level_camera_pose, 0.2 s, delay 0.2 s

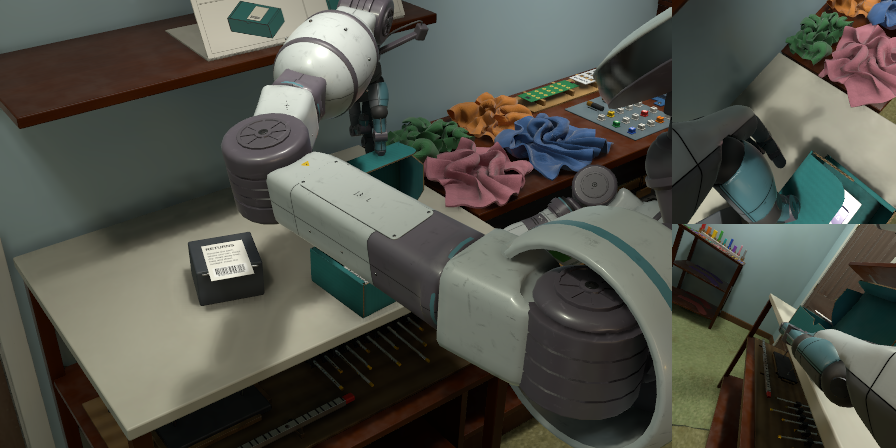R 298 955 1308, -31 95 -9, -91 -32 -26, 33, tips 73 128 92, 37 174 124, 6 189 126. L 59 708 1427, 14 90 -41, 29 -44 -85, 25, tips 21 -26 153, 22 -89 154, 9 -55 93. Base. Camera 1732, -1 52 85, 100 2 0
R574739577469595491409468474033t500500500i500500500m500500500 L515677607514590459529456415025t500500500i500500500m500500500 B500500500

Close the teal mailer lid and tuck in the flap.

R574739578469595491409468474034i500503495m500500501 L518679603511594468530466411000t503466491i505532491m500500493
